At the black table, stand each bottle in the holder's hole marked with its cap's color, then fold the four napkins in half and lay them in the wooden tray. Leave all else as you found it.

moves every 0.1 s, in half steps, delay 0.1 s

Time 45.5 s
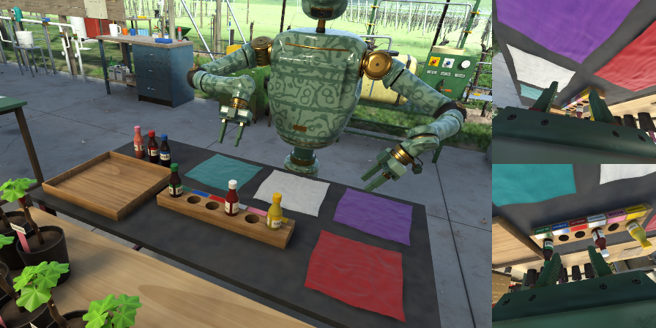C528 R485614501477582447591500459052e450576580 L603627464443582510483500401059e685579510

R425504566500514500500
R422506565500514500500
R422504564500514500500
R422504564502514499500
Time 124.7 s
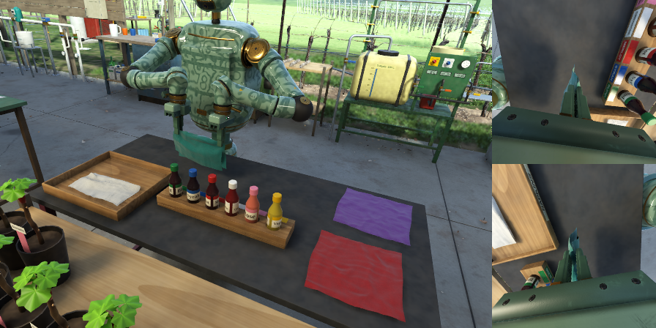C528 R432624541497600494546507588011e376580587 L478624517497600494454493412002e550585519

R414490481492500506500e459502535 L415490485491500504500
R414490483490500507500 L415490485490498507500
R411490485487500506500 L414490487488498508500
R411492485487498506500 L413490490488498508500e420514498
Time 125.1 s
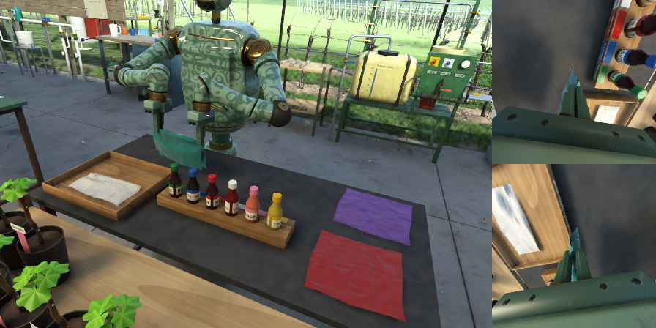C528 R413621537494599488546514588011e367581595 L459622513494599488454487412002e531589513

R414492486488498508500 L413490490487498506500e420516504
R413490484488498508500 L414490487486498507500
R414492481487498506500 L414492483486498509500
R414494477487498506500 L417494479486498509500
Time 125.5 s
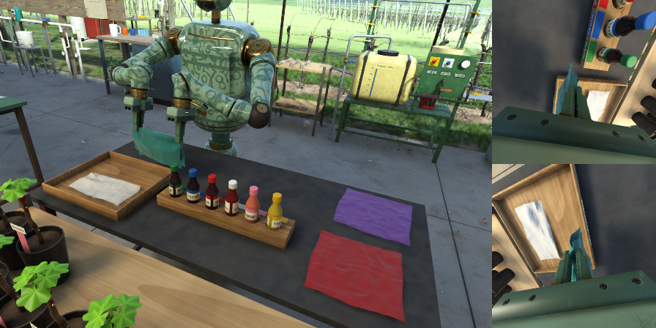C528 R393619533489597479543524587011e359582604 L440619510491597479456477413002e512591513

R417496469486498509500 L419496474485498509500
R420496462484498508500 L422498466485498509500
R424500456480500509500 L425502458483498510500e446512526
R426504451478500510500 L429504452479500512500
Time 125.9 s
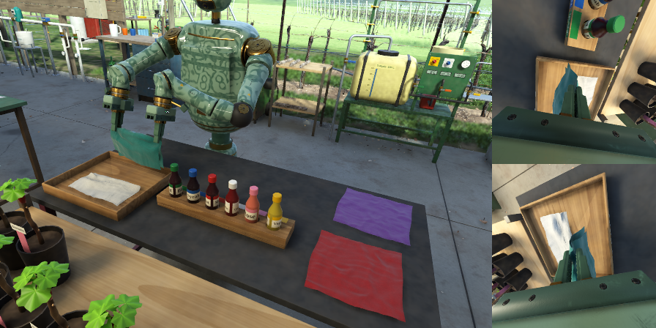C528 R372618525485593467540536584011e356583610 L419618503485593467460464416002e494593518

R430506445478498510500 L431506447477500513500
R434506440478498510500 L436508440479500512500
R442508434478500510500 L444510433478500510500
R451510428478500510500 L451512428476500511500
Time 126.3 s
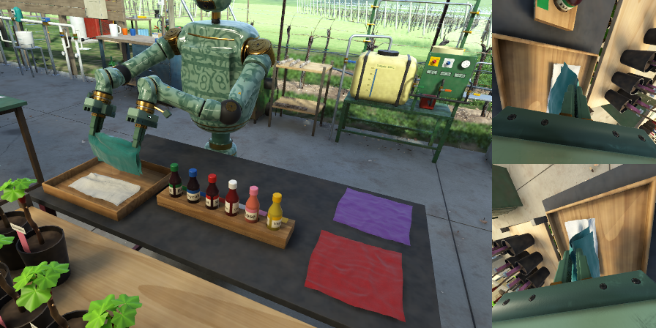C528 R356620513478586454536551578011e358585609 L404620491479586454463449422002e485590520

R457514423480500509500 L455516424479500512500
R464518424480500509500 L463520422481500511500
R471518430482500509500 L468522429482502509500
R475518437484500508500 L474522435484502508500
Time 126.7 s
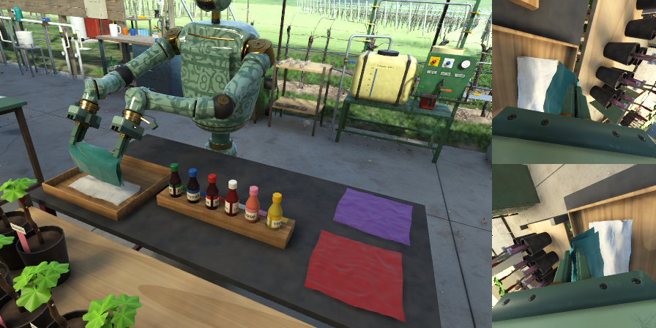C528 R346624496473577442532564570010e364584600 L394624475474577441468436430002e479585521

R481516451487500506500 L481518451488502508500
R488510466491500504500 L488514466492500506500
R496504482 L496508482
L501502493498500501500
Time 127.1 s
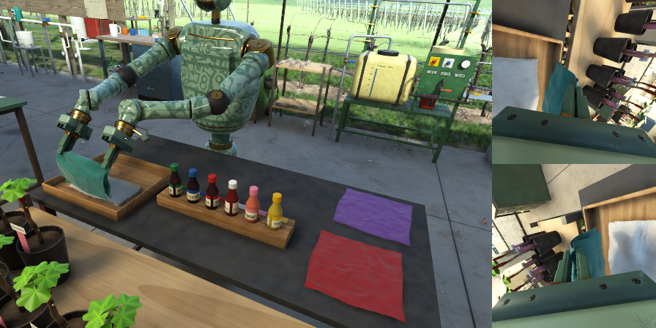C528 R342627487470571436530570565010e369582593 L389627465471571436471430435002e475583522

hold
hold
hold
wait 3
R502508499 L501510502
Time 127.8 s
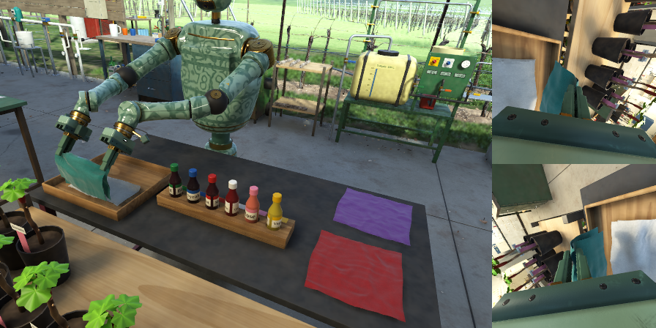C528 R342627487470571436530570565010e369582593 L390627465471571436471429436002e475583522

R502520499 L501520502
R501532502 L501530502
R503538505 L502536504
R508536512 L506536513
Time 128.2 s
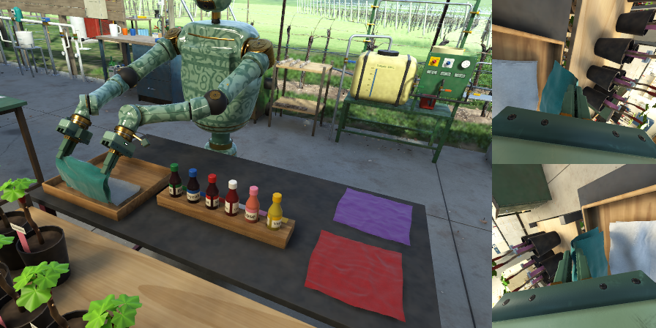C528 R342632487470571436530570565010e371583593 L390631465471571436471429436002e474584523

R511530519 L509532520
R513524527 L513526527
R515520533 L515522533
R516522534 L516520534
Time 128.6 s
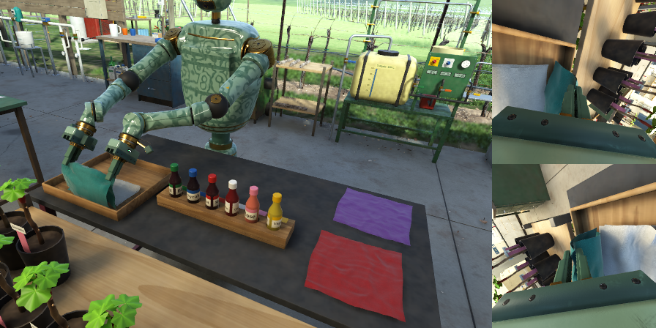C528 R344639491470571436530570565010e369590599 L392639469471571436471429436002e478590525

R514522533 L517522532
R515522531 L515524533e520516500
R515524531 L515524531e518516500
R515526531 L515526531e517520508
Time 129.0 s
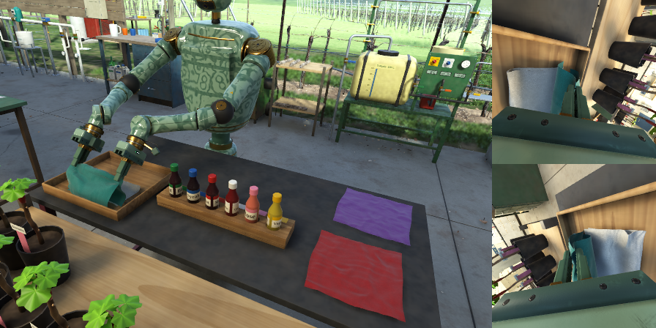C528 R347644497470571436530571564010e368594604 L395644476471570435471429436002e481593525

R514526529 L512526530
R514528529 L514528529
R515528528 L515528526
R512524525 L512524525
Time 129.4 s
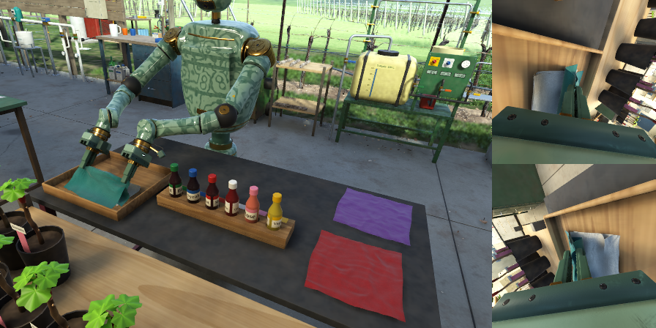C528 R350650504470571436530570564010e367598611 L398650482471571435471429436002e484598527

R509520524 L512520525
R510514522 L510514522
R507508514 L507508514
R503504507 L503504507
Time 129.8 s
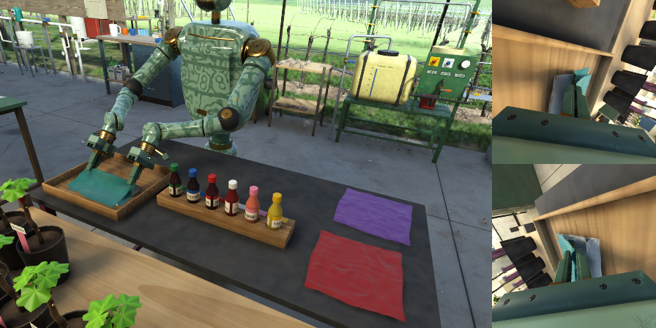C528 R353655509470571436530571564010e367601615 L400655487471570435471429436002e487601529

hold
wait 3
L501498502
hold
L501498502
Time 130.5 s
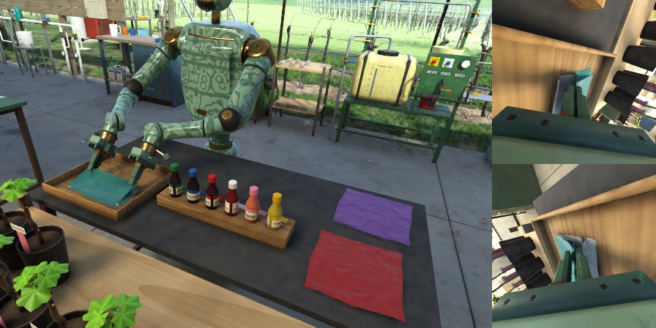C528 R353655510470571436530570565010e367602616 L401655488471571435471429436002e487602530

L500498500
L500498500
hold
R501498502500500500518 L501498502500502500526
R502496504 L501496502
R502494504 L502492504
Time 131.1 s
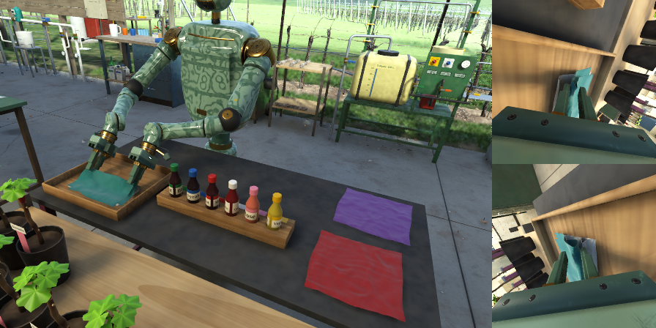C528 R353655510470571436530570565028e367602616 L401655489470571436470429436028e488602529

R504494503
hold
hold
hold
R505486511 L508484512
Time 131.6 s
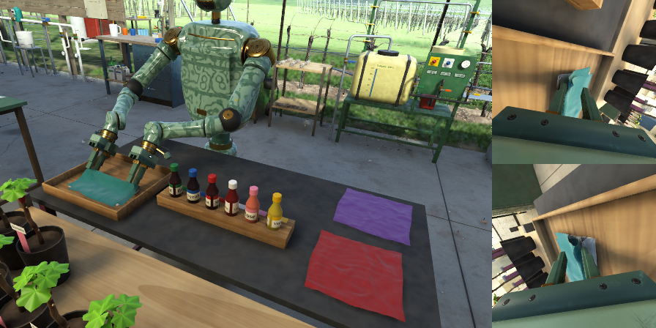C528 R353654511470571436530570565028e367602617 L401654489470571436470429436028e488602529

R511470524500500500503 L512468525500498500503
R518456538 L517456536502498499500
R521448545504500498514 L521450545504500498514
R524446546513500494500 L526448545513500494500e521506497
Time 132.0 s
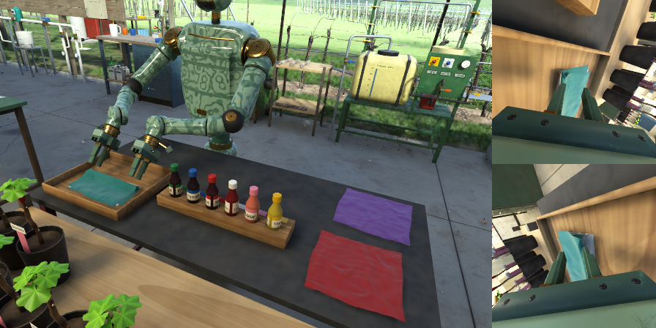C528 R356647517470571437530570565044e363601624 L404647495471571436470430435044e493604529

R529448544522500490514 L531450543520498491514e512502497
R534450539524500489500 L534450539524498489500
R539452537525500488511 L539452537525500488510
R540458534524500489500 L540458534525500488500
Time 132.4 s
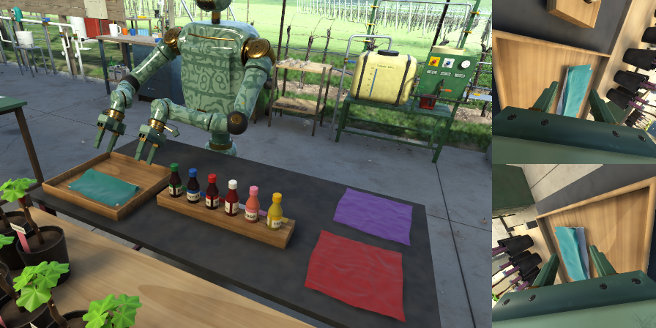C528 R362637525475580446534560573059e360599626 L409637503475580446467440427059e495605529

R537462527522498490505 L540464528522498490506
R531472519518500491500 L532474520515498491500
R524482513513500494500 L521482512510500493500
R512490507 L511490508507500497500
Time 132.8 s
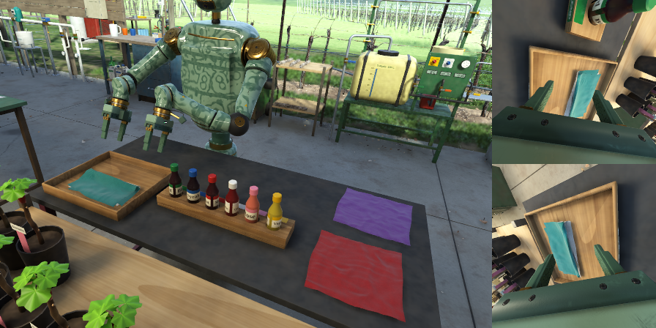C528 R370630531481589459537545581075e358595622 L418629510481589459463455419075e496607531

hold
hold
hold
L502500499
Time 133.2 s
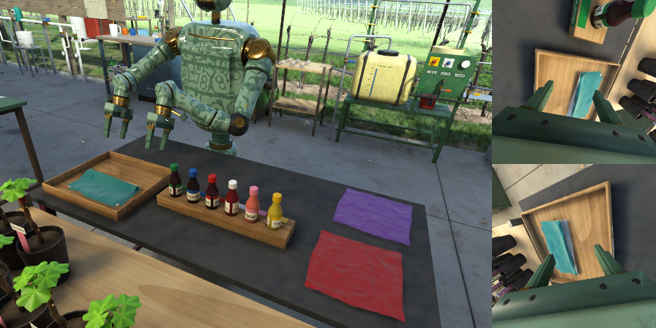C528 R371628532482590461538543582075e358595621 L419628511482591462462458418075e496607532

hold
R513502505502502499500 L510502502502502499500
R532508511507506497500 L526506503505504496500
R553512519510508493496 L545510505510508493496
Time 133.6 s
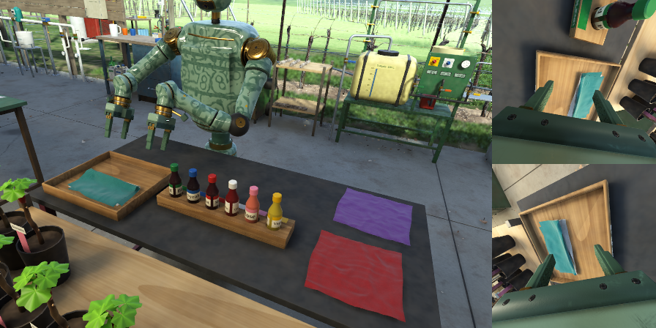C528 R374629533483592464540540582075e359595619 L422629511483592464460460418075e498608532

R575516527514512491500 L562512509514512491500
R585520531517514490500 L571516511516512488495
R588520531516514488500 L573518510516512488500
R587518530516514488495 L573518510517514490497
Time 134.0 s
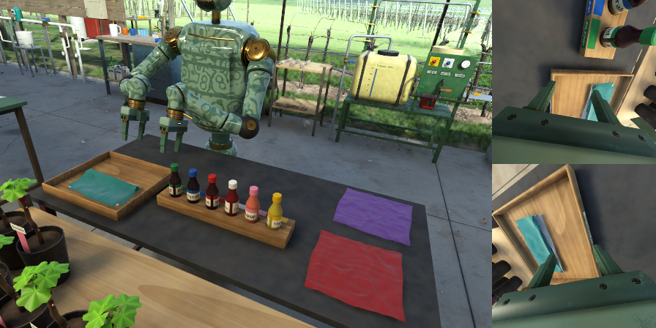C528 R389633539486596474549529582071e363597616 L434632512486596474451471418068e506609531

R588518531519514489500 L573520510517514490500e569484476
R588518531519514489500 L573520510516514488500e569474472
R587518530516514488500 L573520510518514487500e563480484
R582516528515512489495 L567520510516512488496
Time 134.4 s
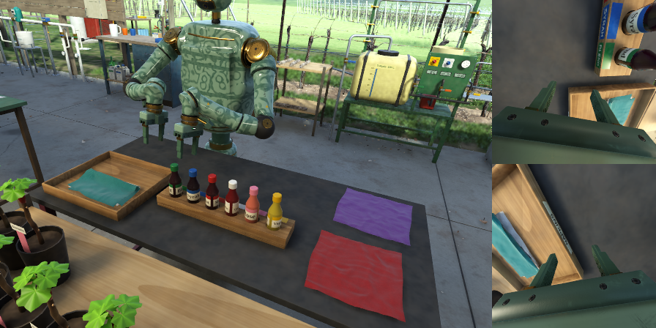C528 R409637545492599488560514579066e369599609 L450636515492599487440485421065e521607527

R576514526515512491500 L562518510515512489500
R564510523514510491500 L553514508514510491500
R550508516510508493500 L538512506510508493500
R529504510505504496500 L522506505505504496500
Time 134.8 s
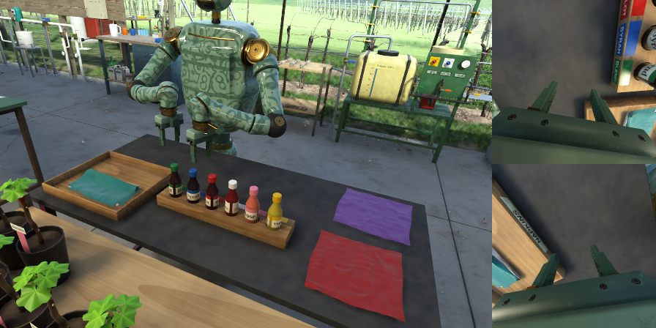C528 R424640551498600499567502574061e376600603 L463640516499600498433498425061e532604527

R511500504 L510502502
R503500501
hold
hold
B500501500
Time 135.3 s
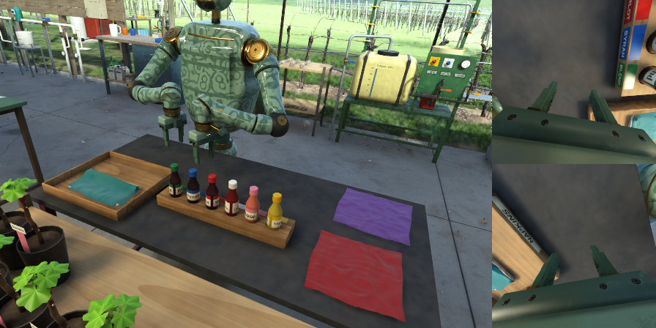C528 R427641551499600500568501574061e377600602 L465641517500600500432500426061e534604527

B500504501
B499507502
B499511503
B498516504
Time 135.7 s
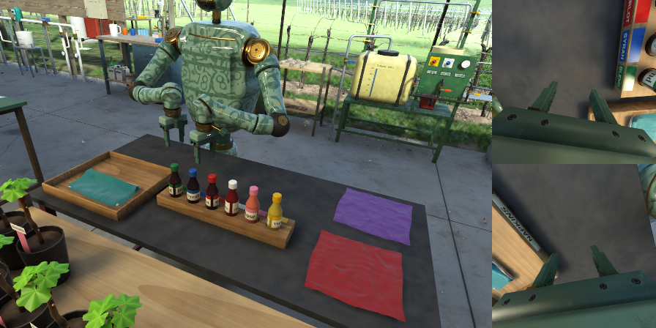C528 R429641550500600500567500574061e380600600 L467641516500600500433500426061e537604526

B498520504
B498523505
B497526507
B497529508
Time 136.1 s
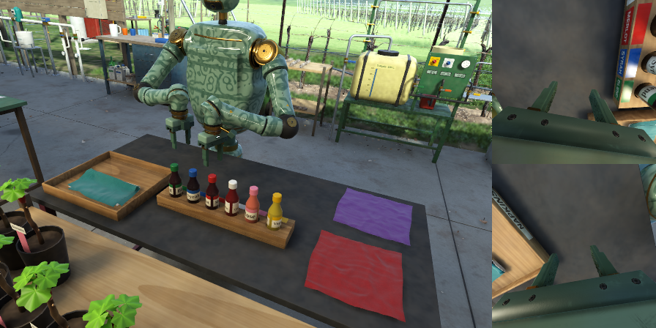C528 R437641546500600500566501575061e387600596 L475641512500600499434500425061e545604523

B497533508
B496536509
B496539510
B496542510
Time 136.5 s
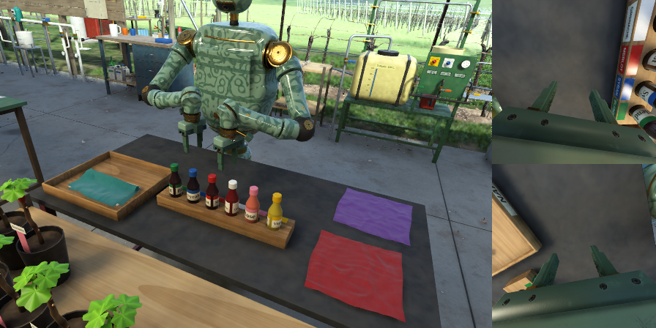C528 R452641538500600500564500577061e400600587 L491641505500600500436500423061e560604518

B495545510
B495546511
B495548512
B495549512
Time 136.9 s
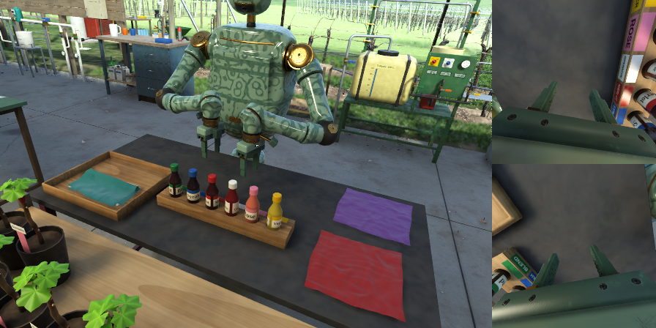C528 R472641529500600500562500579061e419600575 L512641497500600500438500421061e581604512

B494551513
B494552513
B494553513
B494554513
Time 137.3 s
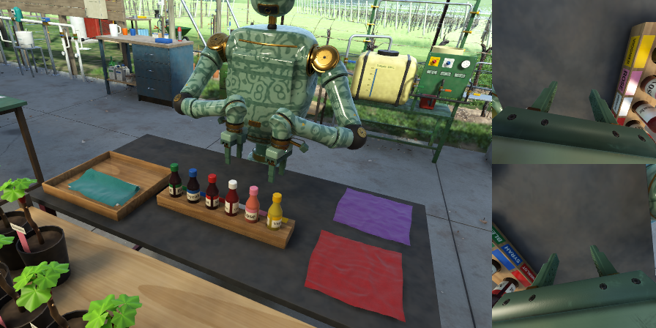C528 R496641518500600500559500581061e441600563 L537641488500600500441500419061e606604506

B495554513
B495555514
B494553514
B494552513
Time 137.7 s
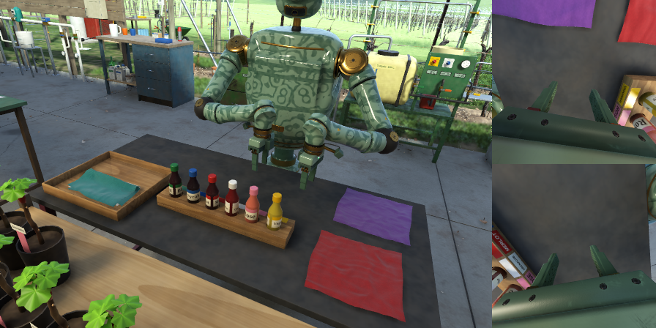C528 R522641508500600500555500583061e465600550 L565641480500600500445500417061e632604500

B494552512
B494552512
B495548512
B495547512
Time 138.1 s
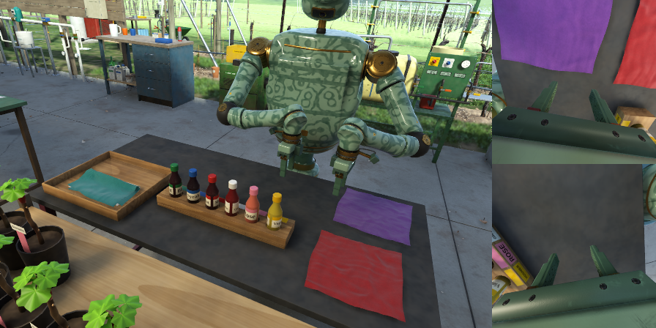C528 R547641500500600500552501585061e489600540 L591641473500600500448500415061e658604496

B495546512
B496543511
B496541510
B496539509
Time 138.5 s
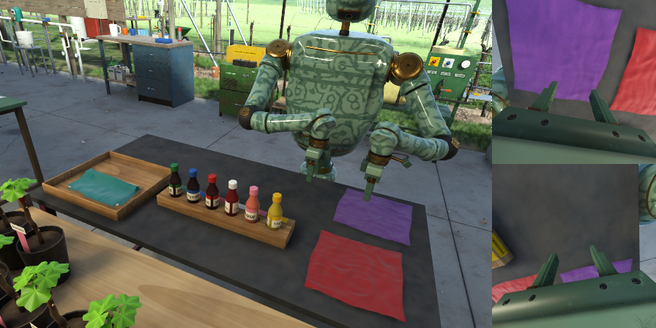C528 R570641493499600500549501587061e510600531 L614641468500600500451500413061e680604493

B496536508
B497532508
B497528507
B497525506
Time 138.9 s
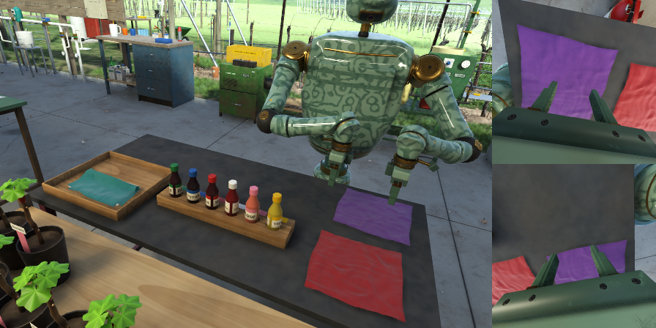C528 R588641488499600500546501589061e527600524 L633641464500600500454500411061e698604492

B498521505
B498518505
B499514504
B499510503
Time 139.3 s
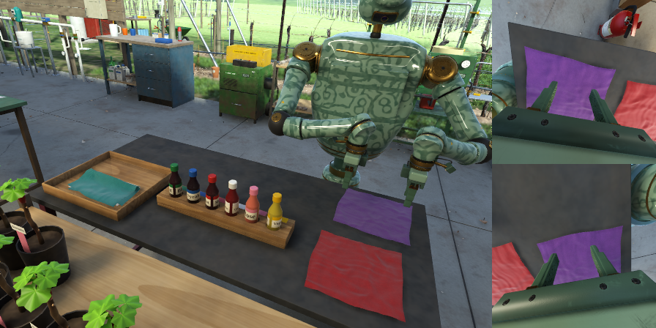C528 R599641485500600500545501589061e537600521 L644641462500600500455500411061e709604491

B499506501
hold
hold
hold
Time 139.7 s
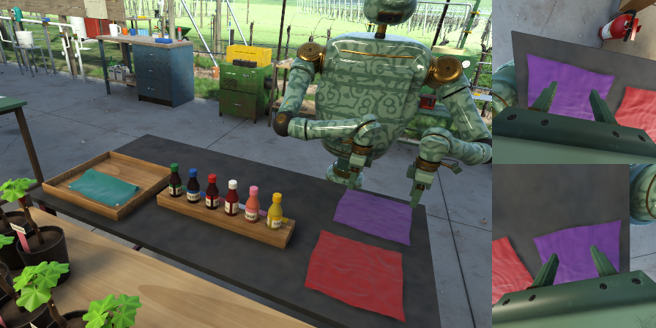C528 R602641485500600500545501590061e540600520 L648641462500600500455500410061e712604491

hold
hold
R502522508 L503524507
R501548515 L503550512
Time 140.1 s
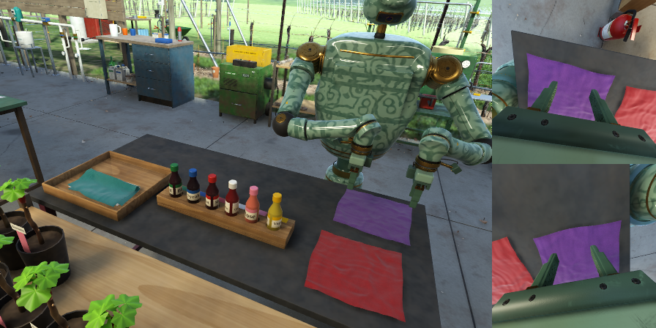C528 R602641485500600500545501590061e540600520 L648641462500600500455500410061e712604491

R500564513 L502564510
R500568504 L502568504500502500500e487534544
R501562502 L500562500e487530537
R501550502 L500550500e490520527
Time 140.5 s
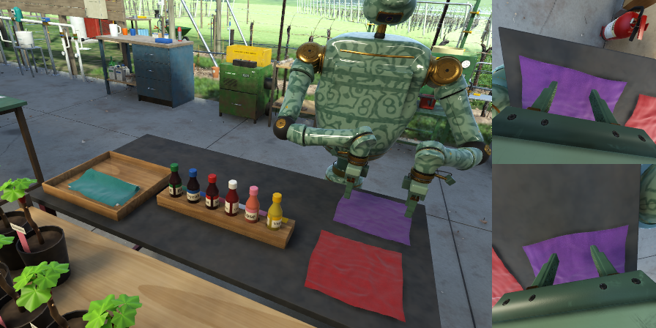C528 R602654487500600500545500589061e542607527 L648654463500600500455500411061e710611499

R500538500 L500536500
R500528500 L501528502
R501520502 L501520502
R501516502 L500512500
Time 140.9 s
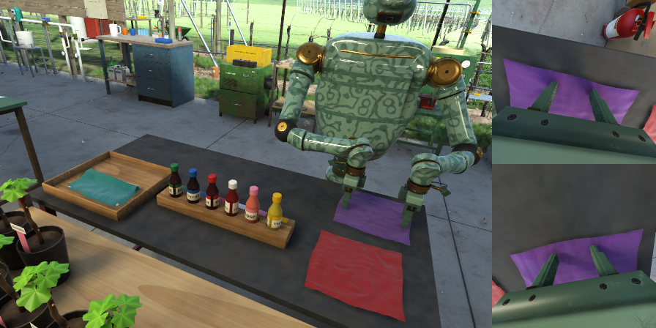C528 R602663487500600500544500590061e544610530 L648663463500600500455501411061e709614503

R500508500 L500506500
L500504500500500500497
R500502500502502499497
hold
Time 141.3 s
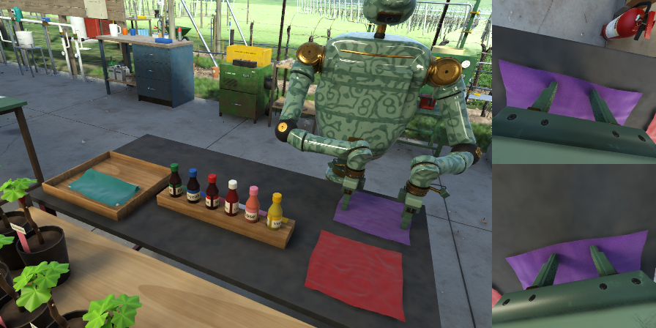C528 R602665487500600500544501590061e544611530 L648665463500600500455500411059e708614504

hold
hold
R501502502500500500497 L501502502500500500496
hold
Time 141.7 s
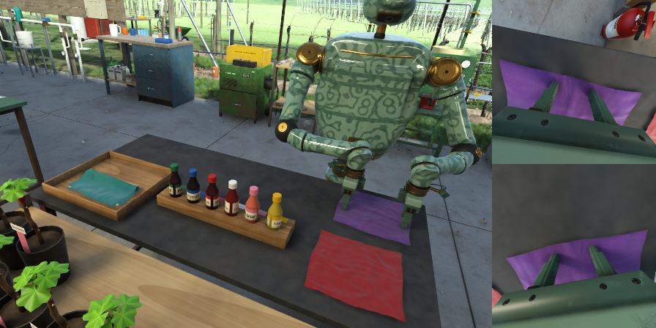C528 R602665487500600500545501589055e544611530 L648665463500600500455500411055e708614504

hold
hold
R501502502502500499495 L501502502503500501496
hold
L500502500500500500500
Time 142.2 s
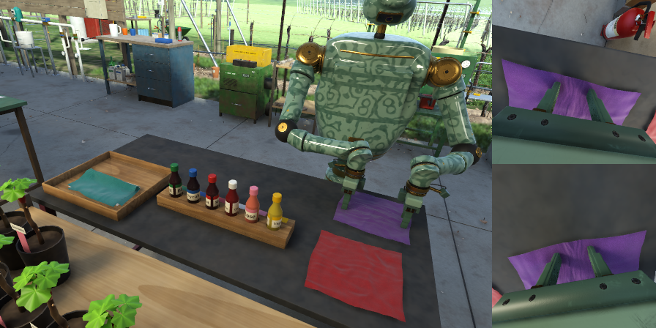C528 R602665487500600500545500589051e544611530 L648665463500600500455500411051e708614504

hold
R501502502500500500496 L501502502500500500496
hold
hold
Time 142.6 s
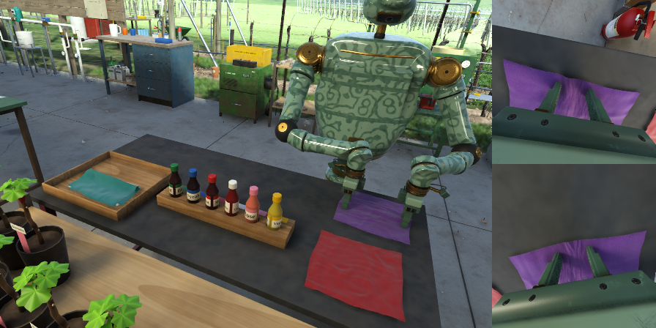C528 R602665487499600500545501589047e544611530 L648665463500600500455500411047e709614504

hold
R498502501502500499496 L501502502500500500495
hold
hold
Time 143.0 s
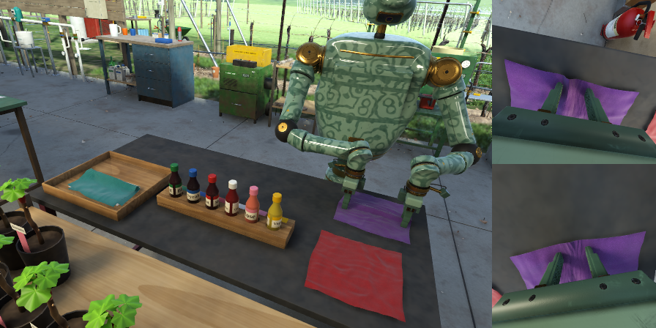C528 R602665487500600500545500589043e544611530 L648665463500600500455500411042e709614504

R501502502500500500500
R501502502500500500496 L500502500502500499497
hold
hold
hold
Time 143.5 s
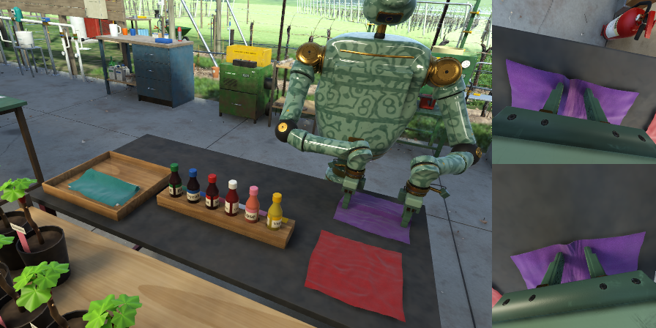C528 R602665487500600500545500589039e544611530 L648665463500600500455500411039e708614504

R498502501502500499495 L501502502500500500495
hold
R499502503500500500500
hold
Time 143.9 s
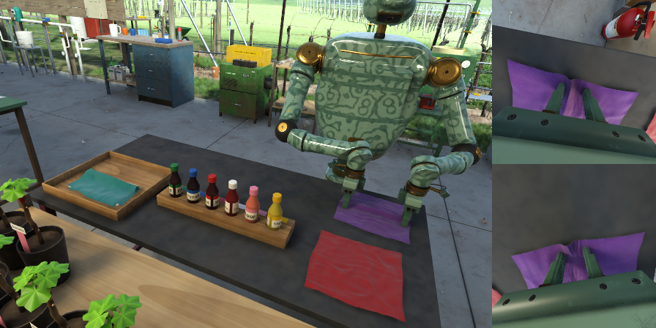C528 R602665487500600500545500589034e544611530 L648665463500600500455500411034e708614504

R499502503500500500497 L501502502500500500496
hold
hold
hold
R501502502502500499495 L500502500502500499496
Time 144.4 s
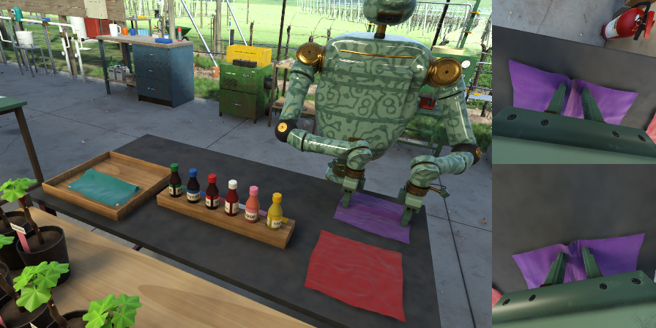C528 R602665487500600499545501589032e544611531 L648665463500600499455500411031e709614504

hold
hold
hold
R501502502500500500496 L501502502501500502496
